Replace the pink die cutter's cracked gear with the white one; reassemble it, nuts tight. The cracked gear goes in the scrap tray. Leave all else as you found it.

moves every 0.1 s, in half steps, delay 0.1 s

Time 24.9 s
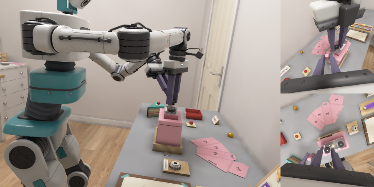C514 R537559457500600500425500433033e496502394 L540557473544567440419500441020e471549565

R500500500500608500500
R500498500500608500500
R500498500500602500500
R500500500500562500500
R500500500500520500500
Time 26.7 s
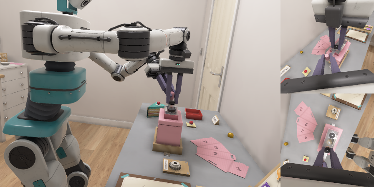C514 R537559457500600500404500473023e496502394 L540557473544567440419500441020e471549565

R500500500500392500500
R500500500500390500500
R500500500500390500500
R500500500500392500500
R500500500500392500500
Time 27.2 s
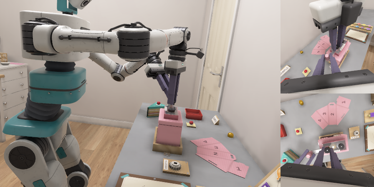C514 R537559457500600500465500406023e496502394 L540557473544567440419500441020e471549565

R500500500500392500500
R500500500500390498500
R500500500500390498500
R500500500500392500500
R500500500500392500500
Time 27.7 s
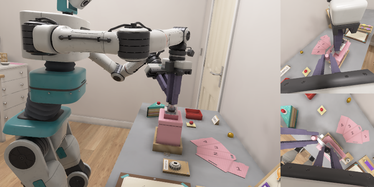C514 R537559457500600500570500429023e496502394 L540557473544567440419500441020e471549565

R500500500500390500500
R500500500500390500500
R500500500500392500500
R500500500500392500500
R500500500500392500500
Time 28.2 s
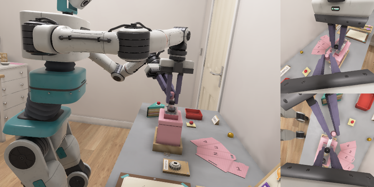C514 R537559457500600500599500515023e496502394 L540557473544567440419500441020e471549565

R500500500500390500500
R500500500500390500500
R500500500500392498500
R500500500500392498500
R500500500500390500500
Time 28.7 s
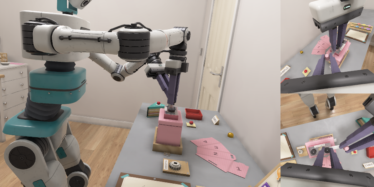C514 R537559457500600500528500596023e496502394 L540557473544567440419500441020e471549565

R500500500500390500500
R500500500500392500500
R500500500500392500500
R500500500500398500510
R500500500500438500500
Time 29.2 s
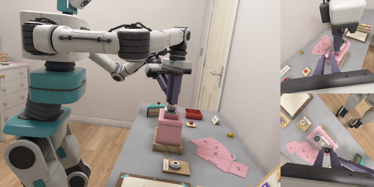C514 R537559457500600500432500574023e496502394 L540557473544567440419500441020e471549565

R500500500500478500500
hold
hold
hold
R500500500500508500500
R500500500500548500500
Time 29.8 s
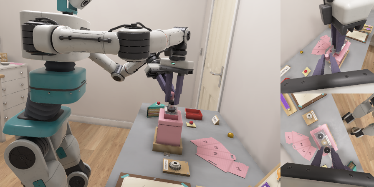C514 R537559457500600500426500567033e496502394 L540557473544567440419500441020e471549565

R500500500500588500500
R500500500500604500500
R500500500500608500500
R500500500500610500500
R500500500500610500500
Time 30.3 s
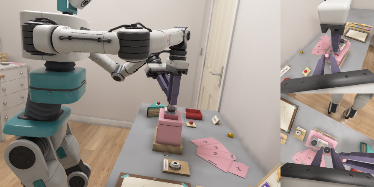C514 R537559457500600500503500600033e496502394 L540557473544567440419500441020e471549565

R500500500500608500500
R500500500500608500500e497494496
R500500500500610500500
R500500500500610500500
R500500500500608500500
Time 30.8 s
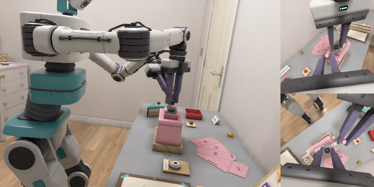C514 R537558457500600500588500548033e496501394 L540557473544567440419500441020e471549565

R500500500502608500500
R500500500502608500500
R500502500500608500500
R500500500500610500500
R500500500500610500500
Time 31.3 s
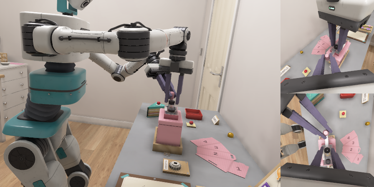C514 R537559457500600500586500449033e496502394 L540557473544567440419500441020e471549565

R500500500500608500500
R500500500500608500500
R500500500500608500500
R500500500500608500500
R500500500500610500500
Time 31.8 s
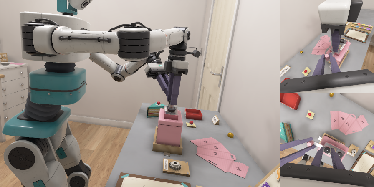C514 R537559457500600500499500400033e496502394 L540557473544567440419500441020e471549565

R500500500500610500500
R500500500500608500500
R500500500500608500500
R500500500500608500500
R500500500500608500500
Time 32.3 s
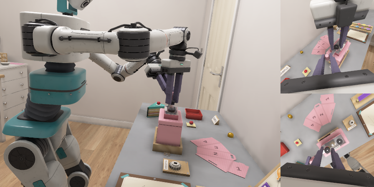C514 R537559457500600500413500450033e496502394 L540557473544567440419500441020e471549565

R500500500500610500500
R500500500500602500500e500494500
R498500500500562500500
R498500500500522500500
hold
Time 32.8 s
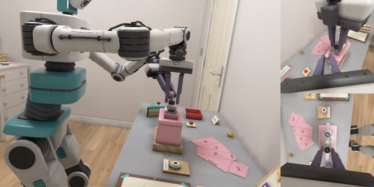C514 R537558457500600500404501528033e496501394 L540557473544567440419500441020e471549565

R502500500500498502467
hold
R500500500500500500500
hold
hold
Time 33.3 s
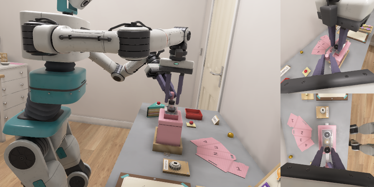C514 R537559457500600500404500528024e496501394 L540557473544567440419500441020e471549565

hold
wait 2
R500500500500454500500
R500500500500408500500
R500500500500392500500
R500500500500392500500
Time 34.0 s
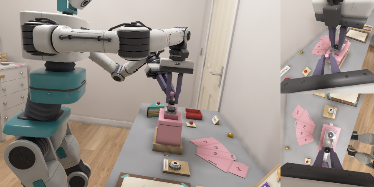C514 R537559457500600500401500484024e496501394 L540557473544567440419500441020e471549565

R500500500500392500500
R500500500500390500500
R500500500500390500500
R500500500500392500500
R500500500500392500500
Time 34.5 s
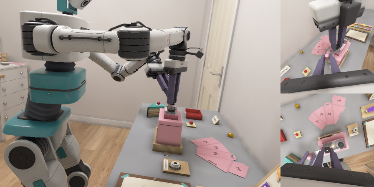C514 R537559457500600500455500411024e496501394 L540557473544567440419500441020e471549565

R500500500500392500500
R500500500500390500500
R500500500500390500500
R500500500500392500500
R500500500500392500500
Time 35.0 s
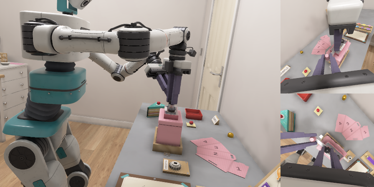C514 R537558457500600500562500422024e496502394 L540557473544567440419500441020e471549565

R500500500500390500500
R500500500500390500500
R500500500500392500500
R500500500500392500500
R500500500500392500500
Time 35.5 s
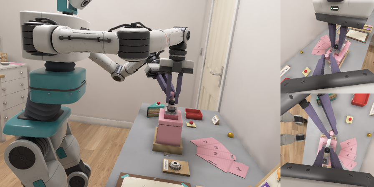C514 R537558457500600500599500514024e496502394 L540557473544567440419500441020e471549565

R500500500500392500500
R500500500500390500500
R500500500500390500500
R500500500500392500500
R500500500500392500500
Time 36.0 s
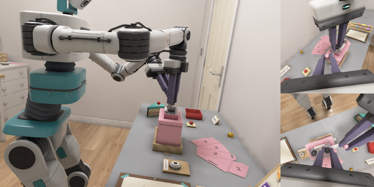C514 R537558457500600500538500593024e496502394 L540557473544567440419500441020e471549565

R500500500500390500500
R500500500500390500500
R500500500500392500500
R500500500500400500510
R500500500500438500509
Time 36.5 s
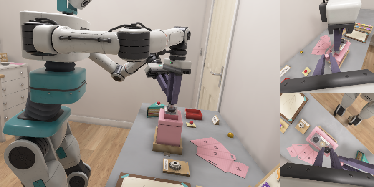C514 R537558457500600500440500580024e496502394 L540557473544567440419500441020e471549565

R500500500500478500500
hold
R500500500500508500500
R500500500500546500500
R500500500500588500500
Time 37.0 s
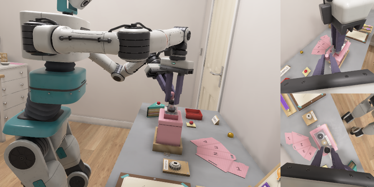C514 R537558457500600500431500573033e496502394 L540557473544567440419500441020e471549565

R500500500500606500500
R500500500500608500500
R500500500500608500500
R500500500500610500500
R500500500500610500500
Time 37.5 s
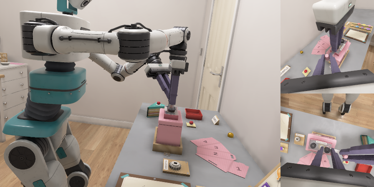C514 R537558457500600500514500599033e496502394 L540557473544567440419500441020e471549565

R500500500500608500500e497492496
R500500500500608500500
R500498500500610500500
R500500500500608500500
R500500500500608500500
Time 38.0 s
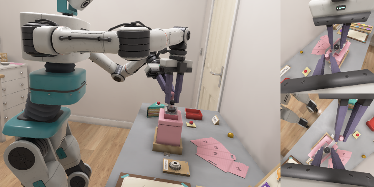C514 R537558457500600500596500528033e496501394 L540557473544567440419500441020e471549565

R500500500500610500500
R500500500500610500500
R500500500500608500500
R500500500500608500500
R500500500500608500500
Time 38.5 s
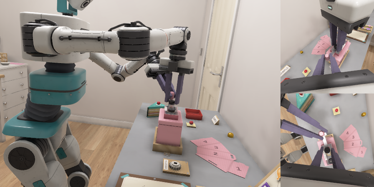C514 R537558457500600500573500431033e496501394 L540557473544567440419500441020e471549565

R500500500500608500500
R500500500500610498500
R500500500500610498500
R500500500500608500500
R500500500500608500500
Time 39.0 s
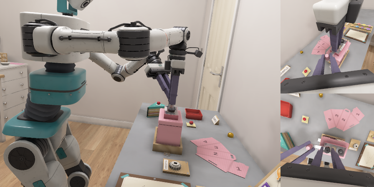C514 R537558457500600500488500401033e496501394 L540557473544567440419500441020e471549565

R500500500500608500500
R500500500500608500500
R500500500500610500500
R500500500500610500500
R500500500500608500500
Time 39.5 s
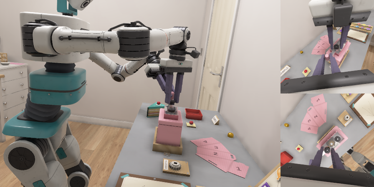C514 R537558457500600500405500470033e496501394 L540557473544567440419500441020e471549565

R500500500500600500500
R500500500500562500500
R500500500500522500500
hold
R500500500500500500467
